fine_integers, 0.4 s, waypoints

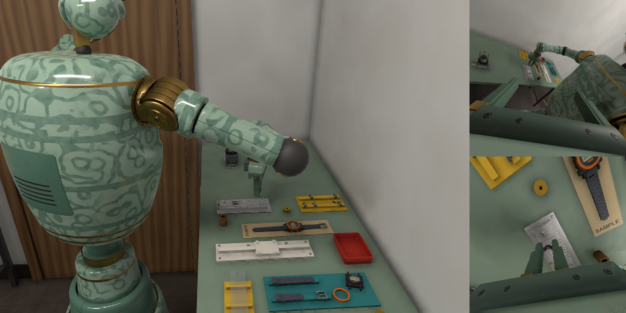R 366 -354 864, 0 0 -100, -98 -22 0, 18. L 350 212 1220, -12 -95 -30, -92 -1 39, 110. Base. Camera -622 -736 1499, 82 38 -43, 43 -90 0
36603,-35436,86432,-24478,19628,32,1839,34993,21167,122020,15560,-11584,6964,11000,0,0,0

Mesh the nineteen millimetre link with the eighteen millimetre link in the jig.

33989,-30792,85045,-26816,16198,149,1536,34979,21170,122024,15562,-11584,6969,11000,1,2,0
